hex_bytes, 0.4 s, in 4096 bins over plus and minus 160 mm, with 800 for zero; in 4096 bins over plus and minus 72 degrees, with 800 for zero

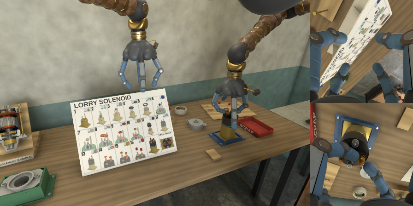R 339 421 746, 0 100 0, -98 0 19, 20, tips 0 -20 163, 146 0 158, 0 19 163, -142 0 161. L -63 250 713, 0 100 0, 99 0 16, 83, tips 0 51 179, 52 0 179, 0 -51 178, -52 0 179. Base. Camera 569, -1 43 90, 100 3 0

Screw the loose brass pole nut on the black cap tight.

8067F17FA8028018B3F498008358018008008008047AF8077ED8007E880080080080080080092D800800800800800800800800800800800800800800800
